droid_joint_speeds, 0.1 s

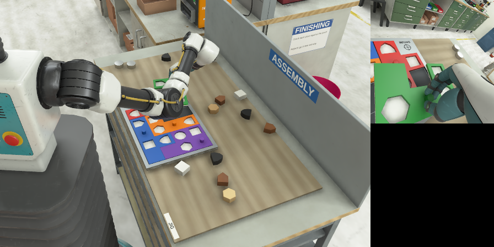R joints 36 32 66 66 -96 -66, 514 -377 100, -6 8 -100, 47 88 4, 7, tips 14 35 124, 23 57 125, 6 57 125, -10 43 56, -22 41 51. Torso joints 449. Base. Camera -692 -485 1021, 73 5 -68, 6 -100 0

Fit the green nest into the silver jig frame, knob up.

[0.25, -0.12, -0.65, -0.16, -0.15, -0.79, 1.00, 0.000, 0.000, 0.000, 0.000, 0.000, 0.000, 0.000, 0.000, 0.000, 0.000, 0.000, 0.000, 0.000, 0.000, 0.000, 0.000, 0.000, 0.000, 0.00]
